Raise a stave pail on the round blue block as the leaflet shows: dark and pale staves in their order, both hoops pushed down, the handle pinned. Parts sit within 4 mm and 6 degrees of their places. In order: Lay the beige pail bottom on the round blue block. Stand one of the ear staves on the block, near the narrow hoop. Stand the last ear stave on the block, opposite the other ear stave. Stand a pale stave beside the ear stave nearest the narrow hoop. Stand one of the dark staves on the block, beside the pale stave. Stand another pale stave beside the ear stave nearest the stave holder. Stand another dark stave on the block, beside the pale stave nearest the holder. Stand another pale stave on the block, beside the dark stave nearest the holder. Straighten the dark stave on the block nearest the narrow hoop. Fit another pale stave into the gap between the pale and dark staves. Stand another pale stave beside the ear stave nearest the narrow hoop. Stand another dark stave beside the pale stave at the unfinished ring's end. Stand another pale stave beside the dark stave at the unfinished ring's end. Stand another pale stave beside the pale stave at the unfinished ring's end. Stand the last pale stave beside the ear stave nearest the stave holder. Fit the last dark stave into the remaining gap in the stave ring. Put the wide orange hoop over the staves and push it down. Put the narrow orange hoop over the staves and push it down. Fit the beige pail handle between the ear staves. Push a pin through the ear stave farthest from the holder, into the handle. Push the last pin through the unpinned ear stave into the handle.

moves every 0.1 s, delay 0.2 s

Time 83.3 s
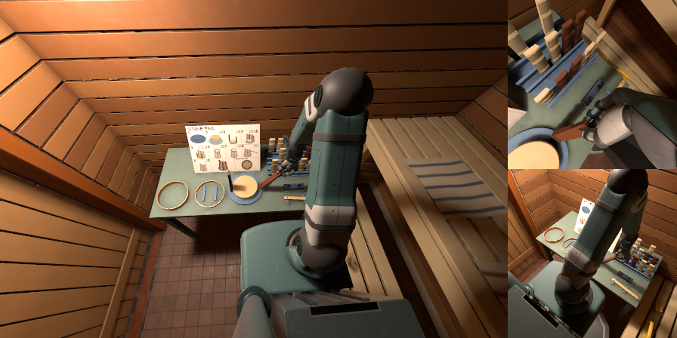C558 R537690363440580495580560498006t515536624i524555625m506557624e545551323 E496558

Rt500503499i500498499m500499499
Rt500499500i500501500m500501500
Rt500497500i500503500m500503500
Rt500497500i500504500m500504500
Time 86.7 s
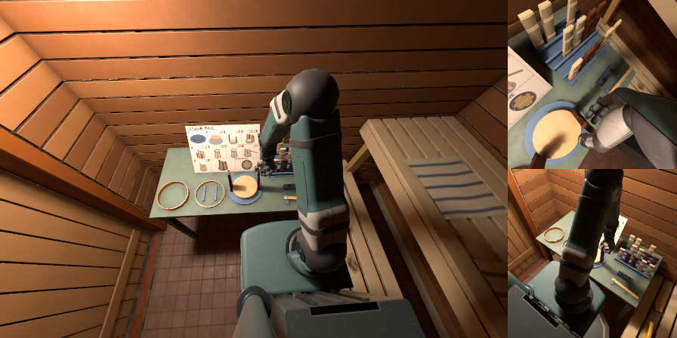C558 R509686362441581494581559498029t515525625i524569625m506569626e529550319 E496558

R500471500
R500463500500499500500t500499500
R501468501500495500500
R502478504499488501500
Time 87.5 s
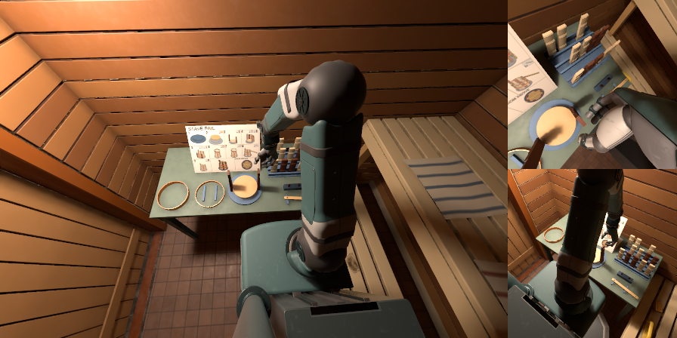C558 R510669363443580482579560513029t515524625i524569625m506569626e533542310 E496558

R505501513497452504500
R505500512497451505500
R504500512497449505500
R504501511497449506500
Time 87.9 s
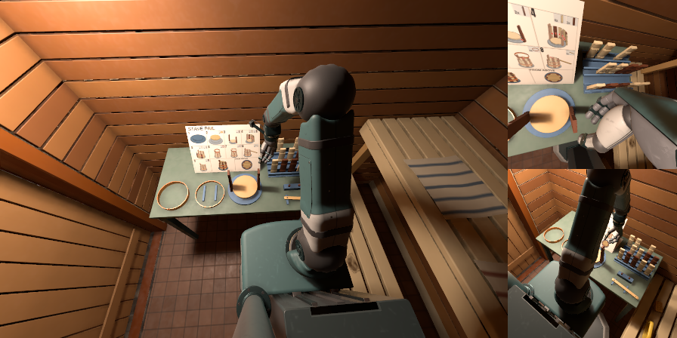C558 R513669368465575444550565557029t515524625i524569625m506569626e533548317 E496558

R504501510497449506500
R504500509497448507500
R504500508496447507500
R504500507496448507500
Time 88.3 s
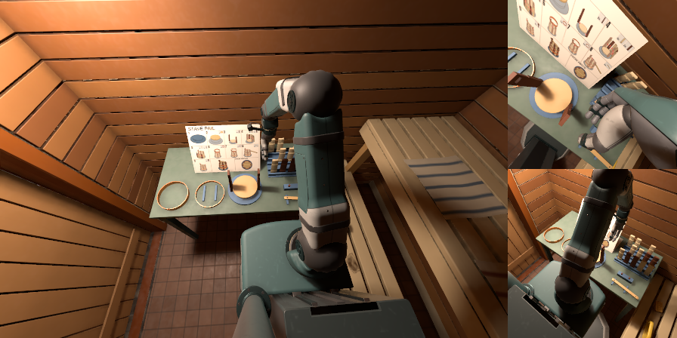C558 R517669372510571430492570571029t515524625i524569625m506569626e532553323 E496558

R505500507496448508500
R506499506496448508500
R506499506496448509500
R507499505496449509500
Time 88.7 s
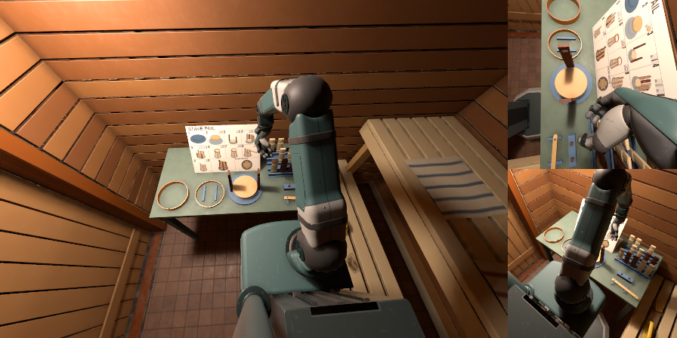C558 R520669376551571451439570537029t515524625i524569625m506569626e530557326 E496558

R508500505495450509500
R509499506495451509500
R510499506495452510500
R511499506495452511500
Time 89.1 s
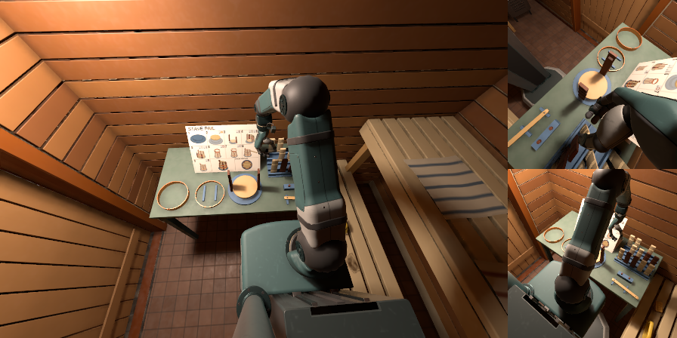C558 R524669380563577494424560476029t515524625i524569625m506569626e529557326 E496558

R510499507496453511500
R510502507496455511500
R510513507496458511500
R509526507496462510500
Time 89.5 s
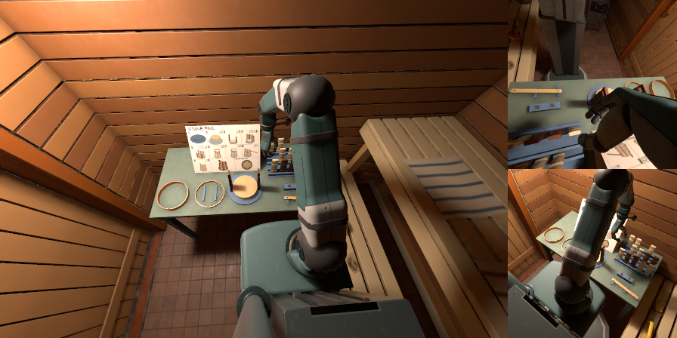C558 R528669385541587528453547425029t515524625i524569625m506569626e531556326 E496558

R507538506497472508500
R503545504498483505500
R501537502500492502500
R500524500
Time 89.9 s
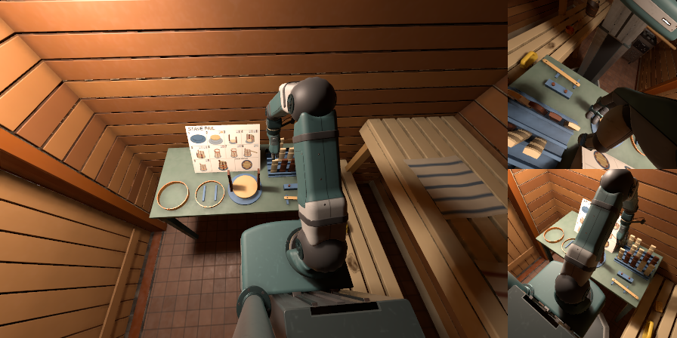C558 R531682388507593537497537407029t515524625i524569625m506569626e534564333 E496558

R500511499
R500503499500500500500
hold
hold
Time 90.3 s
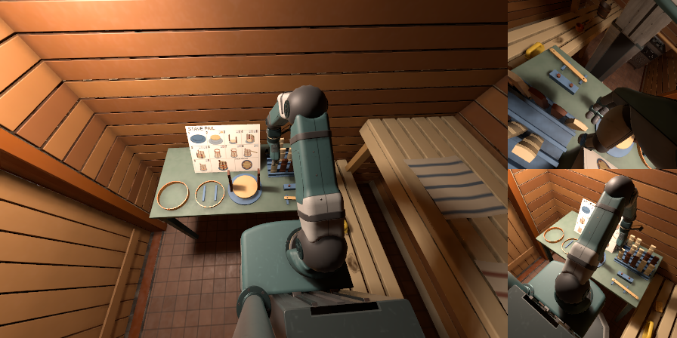C558 R531691389505593537500537407029t515524625i524569625m506569626e534568336 E496558

R500509500
R500519500
R500523500
R500521500
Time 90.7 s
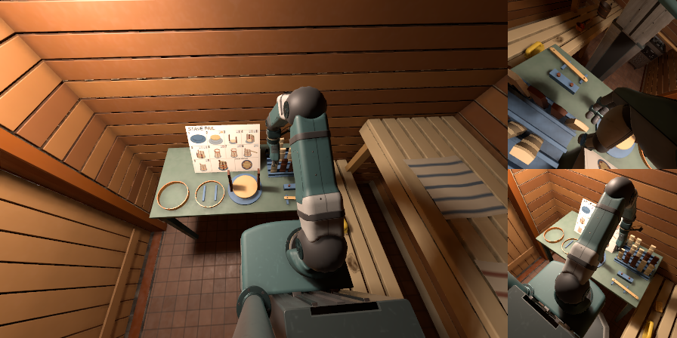C558 R531694389505593537500537407029t515524625i524569625m506569626e534569337 E496558

R500512500
R500504500
hold
Rt500506500i500495500m500494500
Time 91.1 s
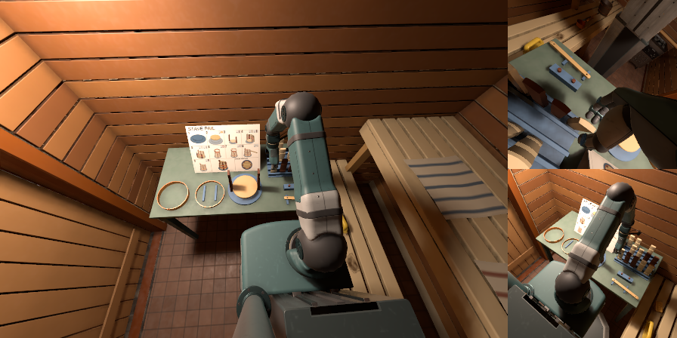C558 R531702389505593537500537407029t515524625i524569625m506569626e533575340 E496558

hold
Ri500495500m500494500
Rt500505500i500495500m500494500
Rt500504500i500495500m500494500
Rt500505500i500495500m500494500
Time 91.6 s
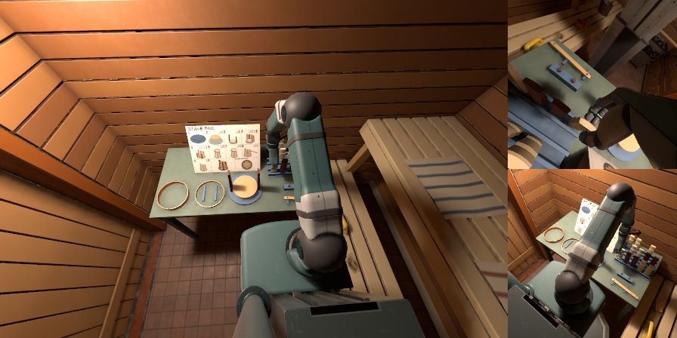C558 R531702389505593537500537407019t515530625i524564625m506563626e533575340 E496558

Rt500505500i500494500m500494500
Rt500500499i500494500m500499499
Rt500505498i500498499m500497498
Rt501511497i499498498m499496497
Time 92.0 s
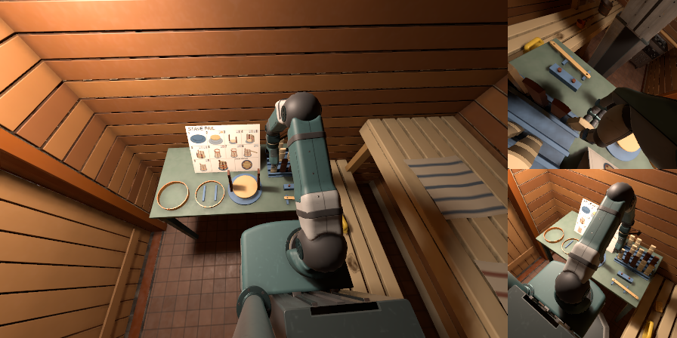C558 R531702389505593537500537407011t515533625i524559626m507558626e533575340 E496558

Rt502516495i499496497m499493497
hold
Ri499494498
Rt501513496
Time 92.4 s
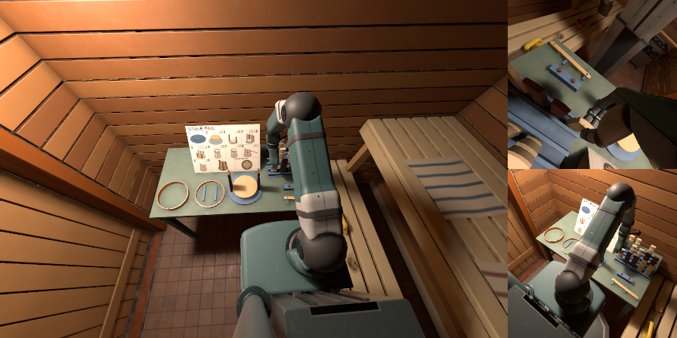C558 R531702388505593537500537407009t515534624i524558625m506558625e533575340 E496558

hold
hold
R500492500
R500483499
R500474495
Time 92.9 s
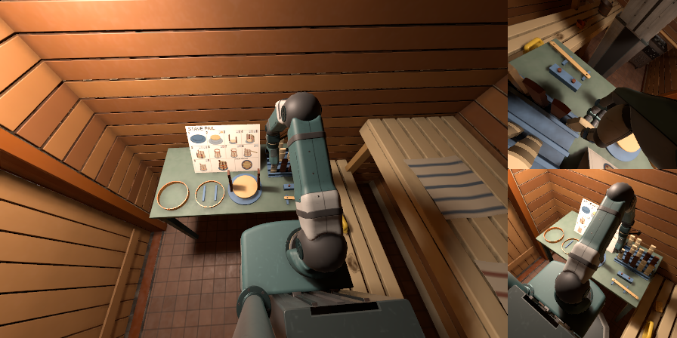C558 R531701388505593536500537407008t515535624i524558625m506558626e533575340 E496558

R500466491
R500458489502500500500
R501451489504500501500
R501445492506500501500
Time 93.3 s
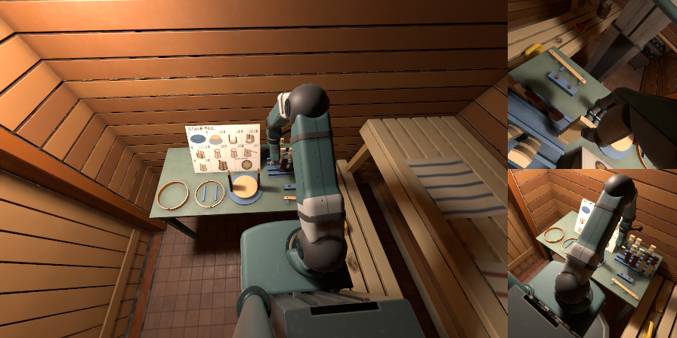C558 R531688386505593537500538407007t515536624i524558625m506557625e534566334 E496558

R500441496507500501500
R497440498508501501500
R493444499508504500500
R481458498506511499500
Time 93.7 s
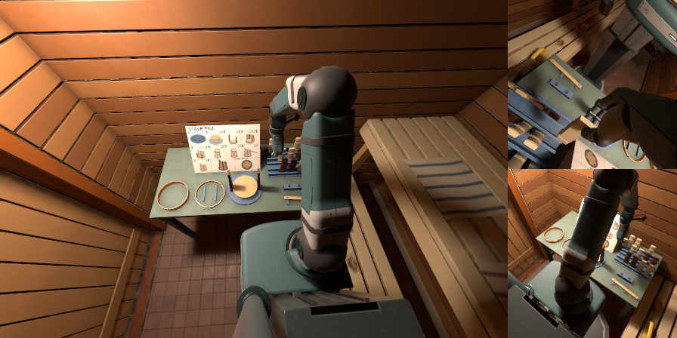C558 R531663383503588547500547412007t515536624i524558625m506557625e536549319 E496558

R468475498504518498500
R459489499503523498500
R455497499502526498500
R455500499501527498500
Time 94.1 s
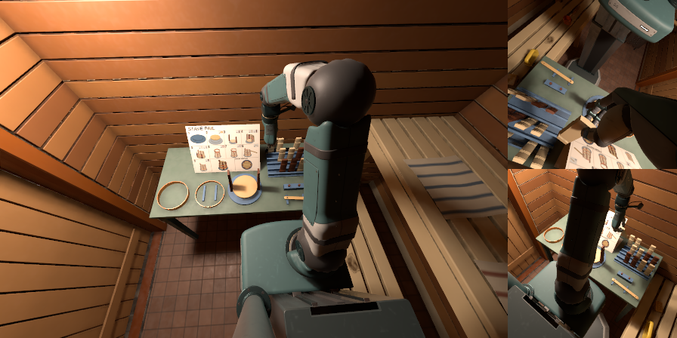C558 R521647383515584553483555418007t515536624i524558625m506557625e534541307 E496558

R456501499501527498500
R456502499501528498500
R456502499502529498500
R456501500502530498500
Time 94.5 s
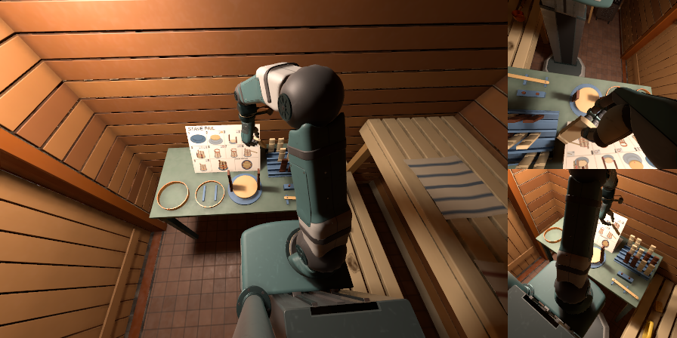C558 R500647381541581541450558435007t515536624i524558625m506557625e523545310 E496558

R456501500502531498500
R456501501502531499500
R457501501502531499500
R457501500502532499500
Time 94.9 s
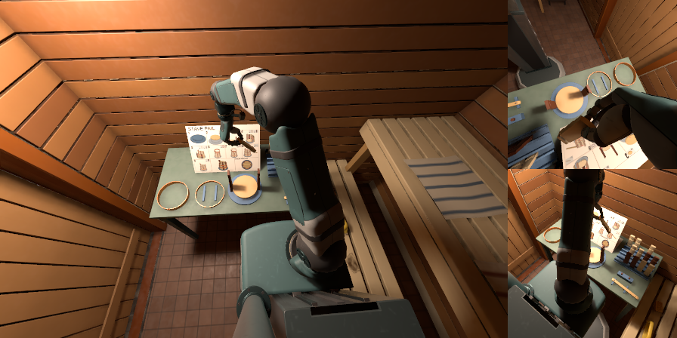C558 R483647380556579523430561461007t515536624i524558625m506557625e516550313 E496558

R457502501502533499500
R457503501502533499500
R459507501502532499500
R466521501502526499500
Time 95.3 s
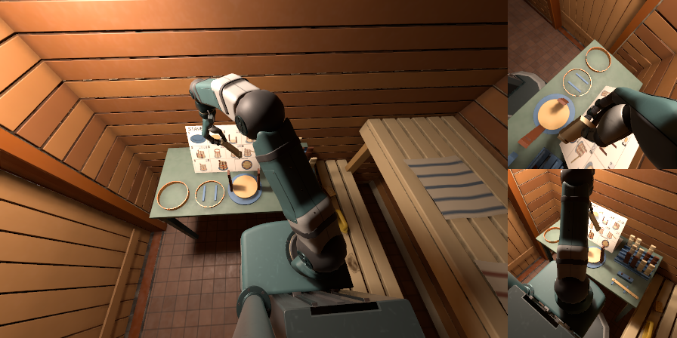C558 R462647378562578491422563505007t515536624i524558625m506557625e504561318 E496558

R475538501501519500500
R486552502501510500500
R493561502
R496564502
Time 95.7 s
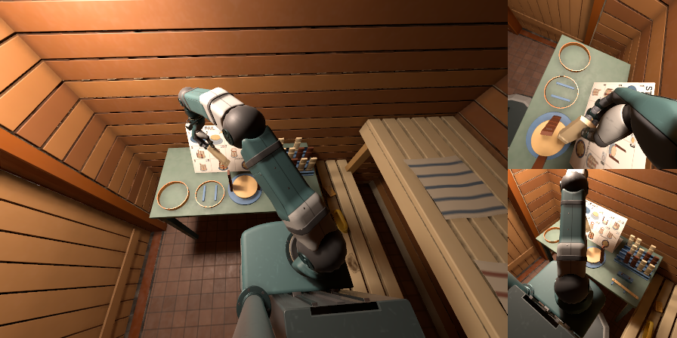C558 R450659378558577475428563528007t515536624i524558625m506557625e497571321 E496558

R497563502
R498559502
R498554502
R499541501
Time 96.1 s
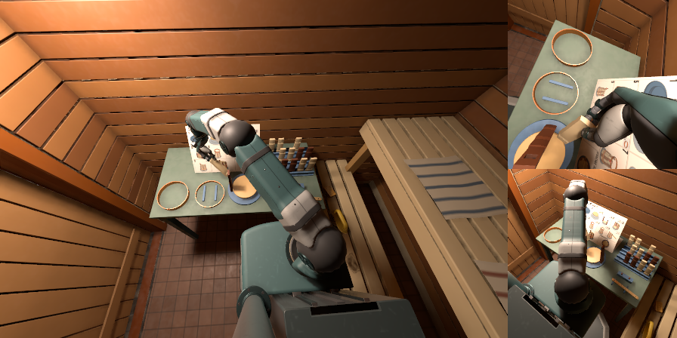C558 R448686378558577474428564529007t515536624i524558625m506557625e492586326 E496558

R499526500
R500512500
R501504500t501511497i498493498
hold
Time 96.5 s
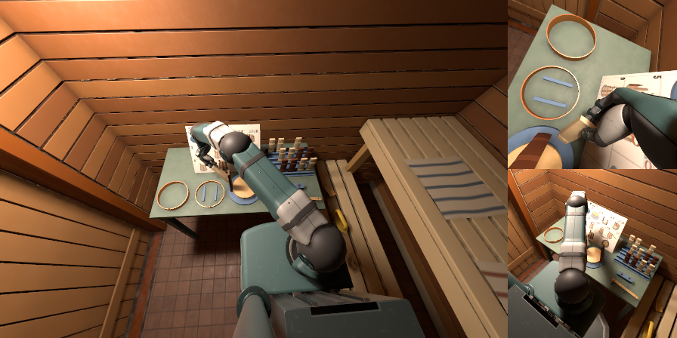C558 R447701379558577474428563528007t515536624i524558625m506557625e490599328 E496558

hold
R504501498500502500500
R508504496499503499500
R510505496499502499500
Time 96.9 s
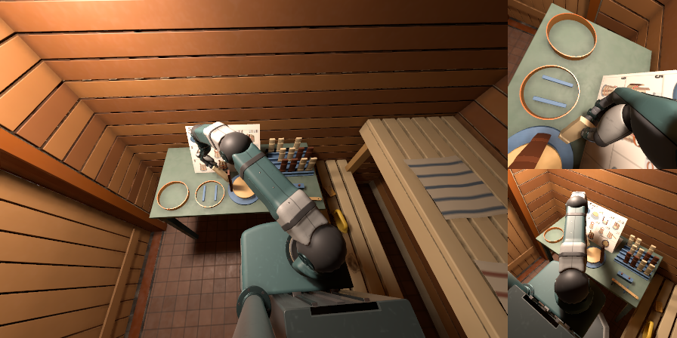C558 R447701379558578474428563529007t515535624i523558625m506556625e490599329 E496558

R509506496499502499500
R507506498
R504505499t500509497i499495498m500495498
R502503499t500503499i500498499m500498499
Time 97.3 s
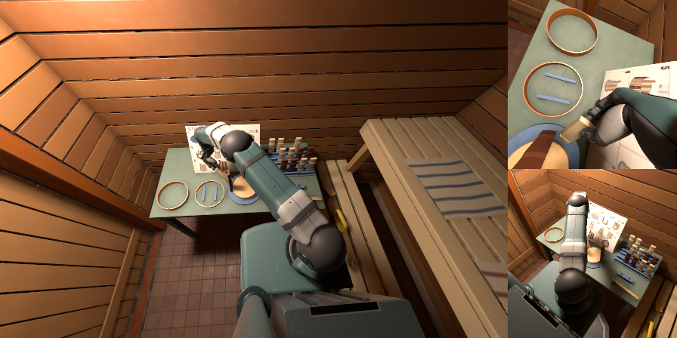C558 R451704377558577471430564531007t515535624i523558625m506556625e491598329 E496558

Rt500499500i500501500m500501500
Rt500497500i500503500m500503500
Rt500496500i500505500m500505500
hold
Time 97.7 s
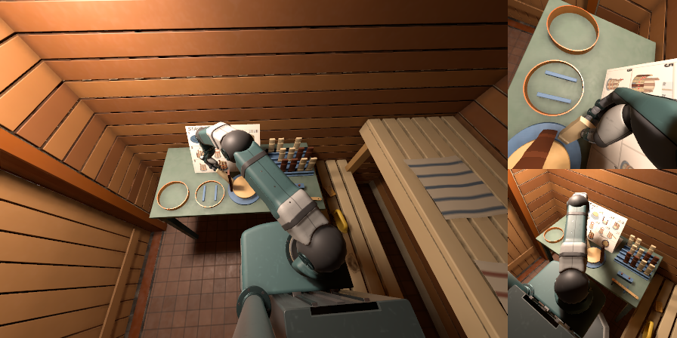C558 R452705377558576471430564531009t515534624i524559625m506557626e491598329 E496558

Ri500502500m500504500
hold
R501500500
R504498499
R509496498
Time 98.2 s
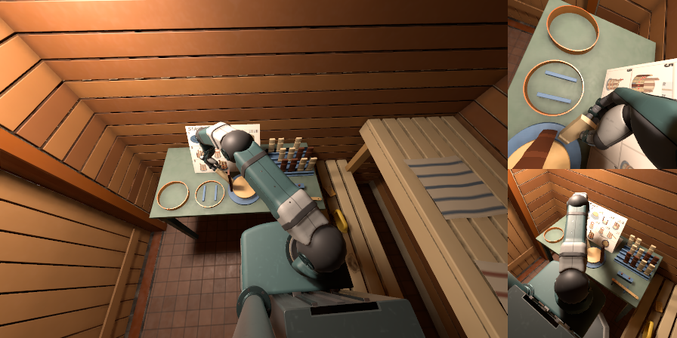C558 R452705377558576471430564531017t515531624i524563625m506563625e491598329 E496558

R513494496
R515493496
R517493495
R518494494500500500500
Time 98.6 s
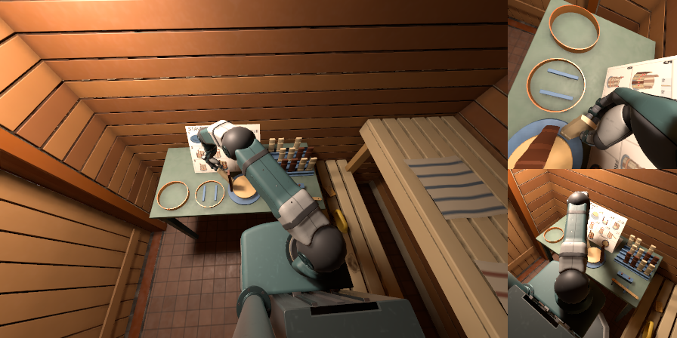C558 R455704376558577471430564531017t515530624i524563625m506563625e493594329 E496558

R518495494
R518497494
R516498495
R514499495i500501500
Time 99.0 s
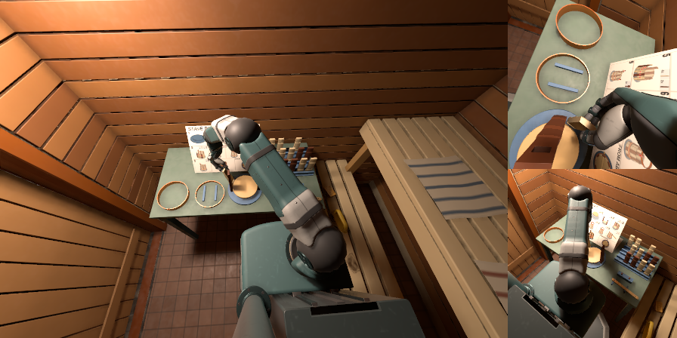C558 R464701374557577471430564531017t515530624i524562625m506563625e497584329 E496558

R513500495500500500500
R511500496t500495500i500506500m500505500
R506500498t500494500m500506500
hold
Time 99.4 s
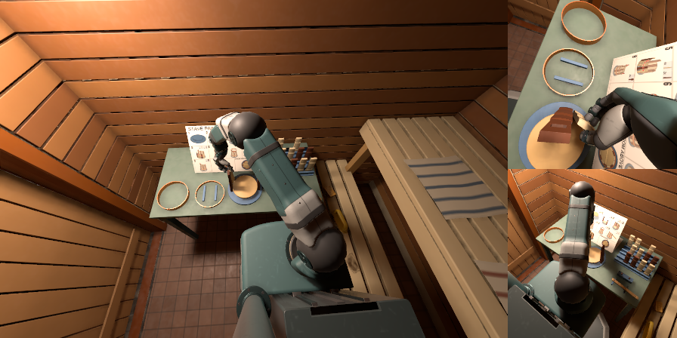C558 R470701371557577471429564531019t515530624i524563625m506564625e499580329 E496558

R500500500t501498500
hold
hold
hold
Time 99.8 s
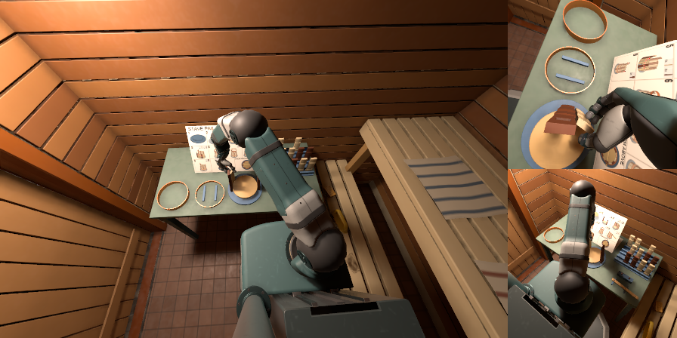C558 R471701371557577471429564531029t515525624i524569625m506569625e500580329 E496558

R500493500m500499500
R500485501
R501473502
R503465503i500501500m500501500
R505467503499498500500
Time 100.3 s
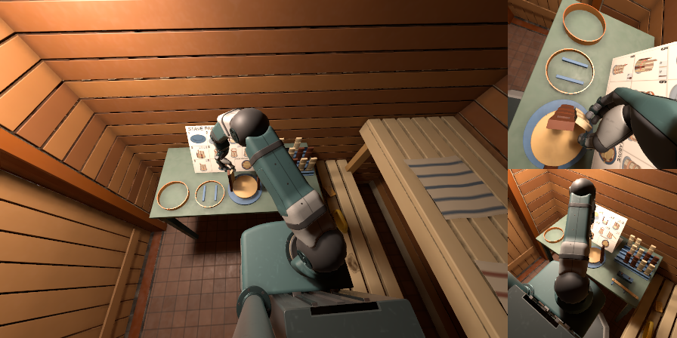C558 R471696371557577471429564531029t515525624i524569625m506568625e500578328 E496558

R508475503499494500500
R517487504498486500500
R527496504497479500500
R534499505496474500500
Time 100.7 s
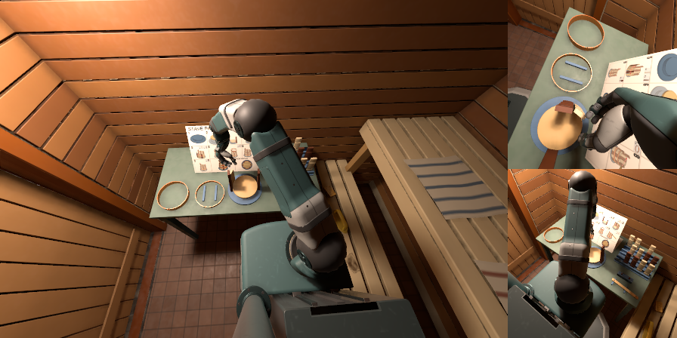C558 R476683373560577477426564522030t515525624i524569625m506569625e505569325 E496558

R538500506495471501500
R539500507495470502500
R539500507495470502500
R539500506495471503500
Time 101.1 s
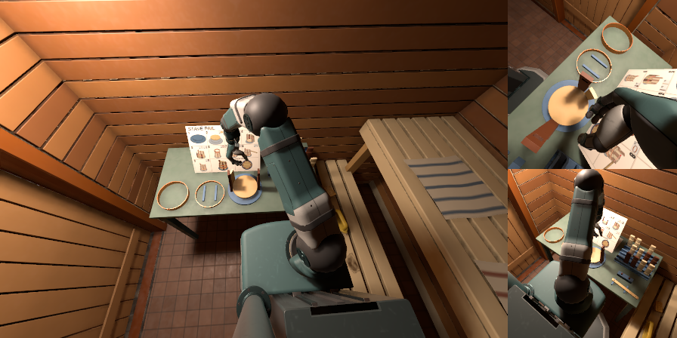C558 R490683376564577496423564490030t515525624i524570625m506570625e510567327 E496558

R539499506495471503500
R540499506494472504500
R540499506494472504500
R539499507495473505500
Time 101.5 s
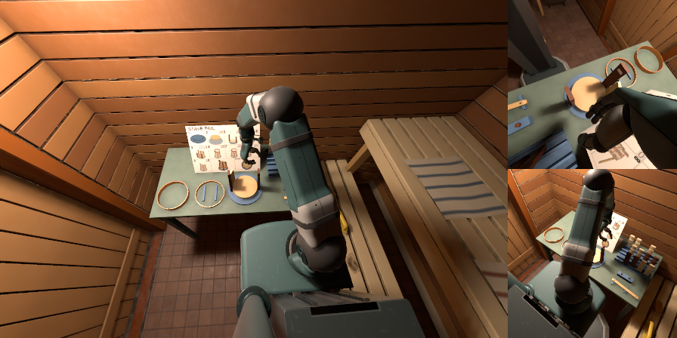C558 R508683380557580518433558453030t515525624i524570625m506570625e518564328 E496558

R539499507495474506500
R539499508495474506500
R539499508495474507500
R539500508496475508500
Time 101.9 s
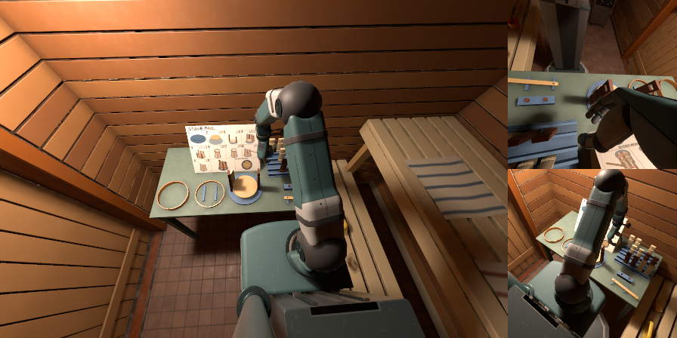C558 R525683384540586531454548425030t515525624i524570625m506570625e528562330 E496558

R538501508496476508500
R532509507497480507500
R523518505498485506500
R512520503499491503500
